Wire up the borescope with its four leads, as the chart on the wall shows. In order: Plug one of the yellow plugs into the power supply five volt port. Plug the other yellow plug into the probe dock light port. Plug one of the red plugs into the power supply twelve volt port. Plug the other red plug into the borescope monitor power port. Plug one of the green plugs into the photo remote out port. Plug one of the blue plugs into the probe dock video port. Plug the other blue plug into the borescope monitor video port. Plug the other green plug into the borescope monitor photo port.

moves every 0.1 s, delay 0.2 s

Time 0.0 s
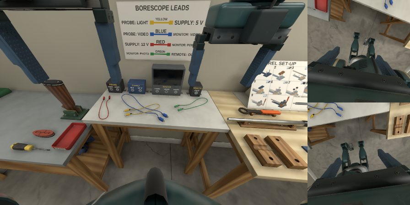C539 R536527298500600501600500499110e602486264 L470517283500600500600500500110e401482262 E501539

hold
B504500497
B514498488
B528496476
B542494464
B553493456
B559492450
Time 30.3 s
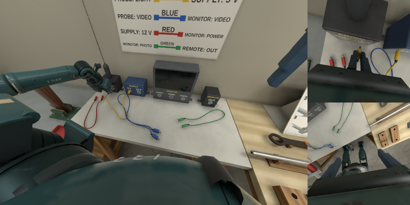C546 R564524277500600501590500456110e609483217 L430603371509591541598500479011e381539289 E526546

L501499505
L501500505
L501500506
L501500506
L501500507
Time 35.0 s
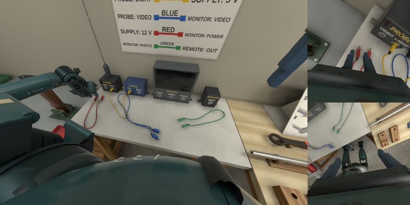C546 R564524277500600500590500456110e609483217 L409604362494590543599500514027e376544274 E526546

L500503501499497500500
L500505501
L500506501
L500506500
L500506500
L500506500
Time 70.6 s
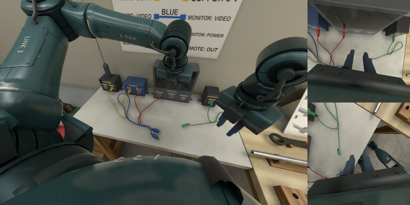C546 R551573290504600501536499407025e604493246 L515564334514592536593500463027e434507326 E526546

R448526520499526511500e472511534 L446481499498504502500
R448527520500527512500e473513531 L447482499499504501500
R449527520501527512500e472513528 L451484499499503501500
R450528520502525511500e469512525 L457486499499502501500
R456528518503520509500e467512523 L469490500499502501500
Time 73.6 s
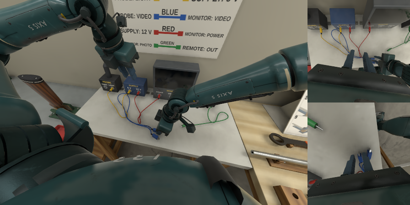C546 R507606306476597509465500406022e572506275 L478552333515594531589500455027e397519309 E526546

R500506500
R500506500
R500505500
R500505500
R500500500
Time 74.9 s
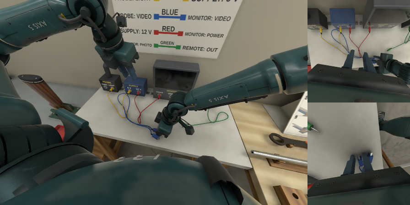C546 R506609306476597509465500406022e571508276 L478552333515594531589500455027e397519309 E526546

hold
hold
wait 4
R500499500
R500494500
R500489500
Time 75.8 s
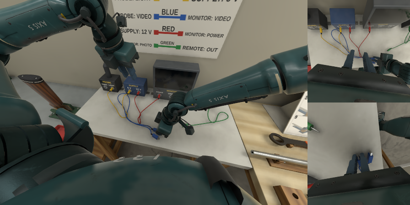C546 R506609306476597509465500406011e571508276 L478552333515594531589500455027e397519309 E526546

R500485500
R500485500
R500491500
hold
R500499501
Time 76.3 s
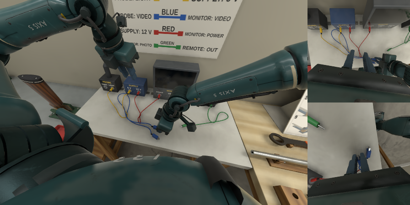C546 R507602306476597509465500406011e573504274 L478552333515594531589500455027e397519309 E526546

hold
R500498500
R501489500501498500500
R501479501502494499500
R502477502506487498500
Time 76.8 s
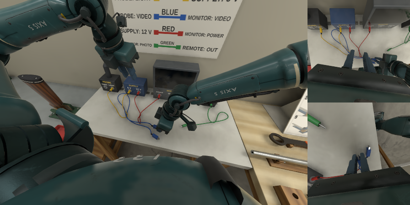C546 R506601306476597509465500406011e574504274 L478552333515594531589500455027e397519309 E526546

R503479503510480498500
R505481504512476499500
R506482506513475499500
R507483507513475501500
R508484508512475502500
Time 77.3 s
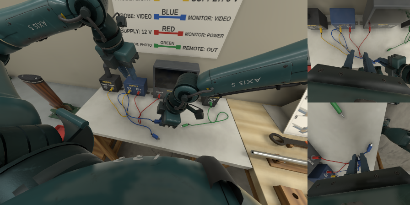C546 R508590308475595517496516401011e579500270 L478552333515594531589500455027e397519309 E526546

R510487509512475503500
R512490511512475504500e530516491 L502501500500500500503
R513492512512475505500 L510505498499499497500
R514495512511475506500 L521510495498498494500
R514497512510475507500 L534516492496495487500
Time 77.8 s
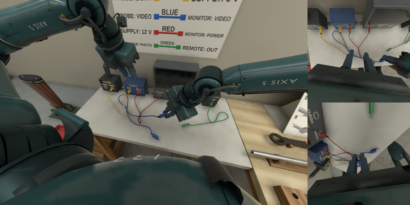C546 R514583313461589523538539416011e593504265 L479552333516594531589500455030e397519309 E526546

R514499513510474508500 L545521489494493480504
R514500513510474509500 L549523488493492477500
R515502513509475510500 L549524489494491476500e511506511
R515503513507475511500 L549525489494491475500
R514504512506475511500 L547526489495491476500
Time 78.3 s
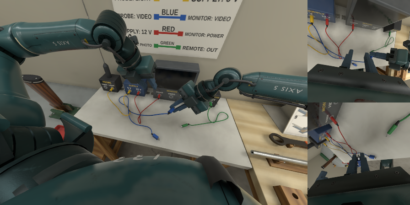C546 R522582320437576514564561453011e609530260 L502563328543586527589465469034e404520315 E526546

R512504511506477511500 L542526490496492479500
R511504510505480510500 L537523490497494483503
R511504509503485507500 L526518492498497489500
R509504508501491504500 L516513496
R505502505 L507507499e510501504
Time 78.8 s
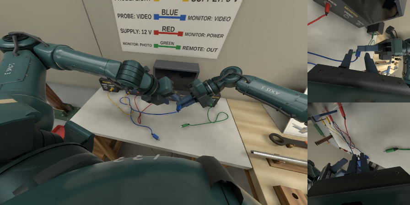C546 R528584326423563494563575482011e607545262 L521575323565571529576438482037e412526323 E526546

R502501502501499500500
R500500500
hold
L500500500
hold
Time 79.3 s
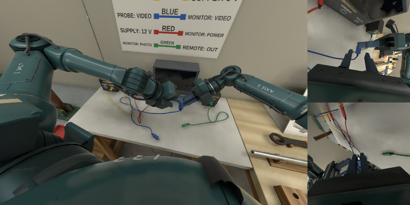C546 R530584327422562491563577486011e604547264 L524577322566569529575436483037e416527325 E526546

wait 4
R499500499
hold
hold
hold
L504504503
L508509505
L512513504
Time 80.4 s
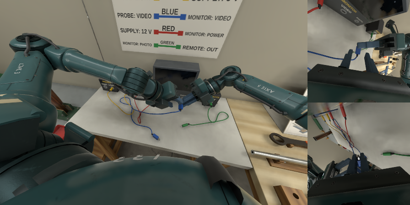C546 R530584327422562491563577486011e604547264 L525578323566569529575436483037e417528325 E526546

L513515501
L513515498
L511513498
L506508498
hold
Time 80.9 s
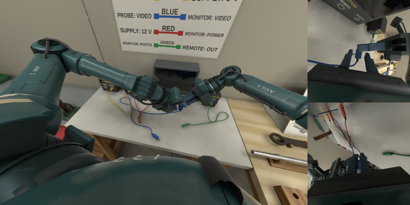C546 R530584327422562491563577486011e604547264 L531584324566569529575436483037e423531329 E526546

R500500500
hold
hold
L499499501
L499498502500500500463
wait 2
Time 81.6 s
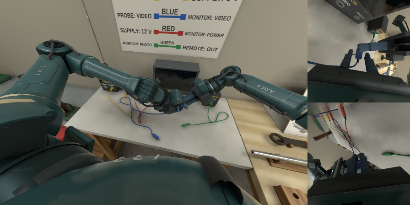C546 R530584327422562491563577486011e604547264 L531585324566569529575436483035e425532329 E526546

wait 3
L500500500
hold
hold
R500500500499500500515
hold
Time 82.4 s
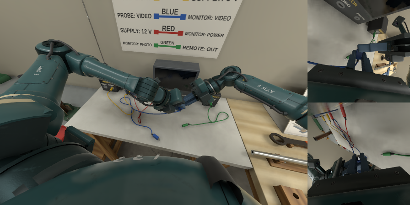C546 R530584327422562491563577486011e605547264 L531585324566569529575436483017e425532329 E526546

hold
hold
hold
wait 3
R510493499
R521485496501500499500e512487491
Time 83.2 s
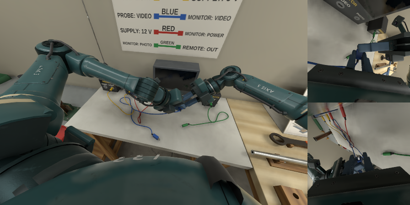C546 R530584327422562491563577485026e604547264 L531585324566569529575436483017e425532329 E526546

R534478489502503496500
R542476481502506491500 L498499500
R545476474503510485500 L487497503
R544477470504513481500 L473494508501499501500
R542478466504513480500 L456490513501499504500
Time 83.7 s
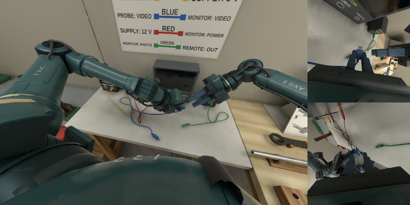C546 R543576323426567496567573484026e613540256 L531585324566569529575436483017e424532329 E526546

R543479464504512479500e521466451 L444488517502500508500e447489466
R543481463504511478500 L439487519502500510500e444494459
R542482463505511478503 L438487519502500510500e450503455
R541483462504510478500 L437488519503500511500
R541483460504509478500 L437489519503500511500
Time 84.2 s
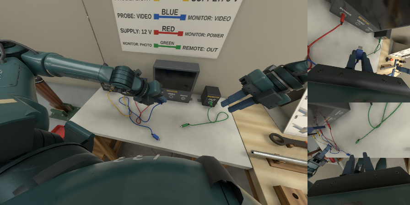C546 R566565305457589516584546472026e626523231 L507580331559574531580444482017e401530315 E526546

R541483460504508477500 L437490520502499511500
R540484460504508477500 L437491521502499511500
R537486463503506480500 L436492521503500512500
R532488467501504484500 L436493522503500512500
R524491476500503490500 L436495522503500511500e492515474
